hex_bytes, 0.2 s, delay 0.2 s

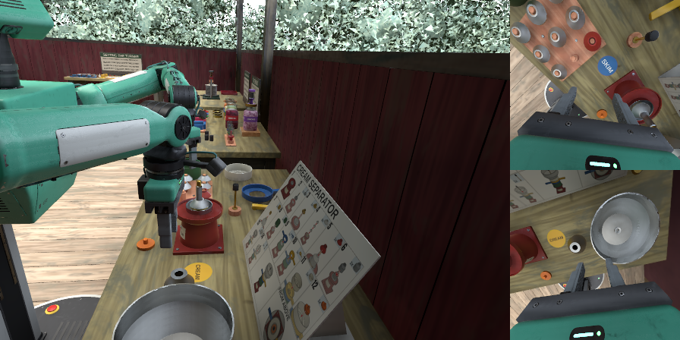R -143 326 482, 0 100 -1, 6 -1 -100, 41. L -211 349 932, 0 100 0, 75 0 -66, 70. Base. Camera 537, 2 37 93, 100 -6 0

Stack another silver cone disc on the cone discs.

800800800800800800A0A7C863F9A38008008005D6800800800
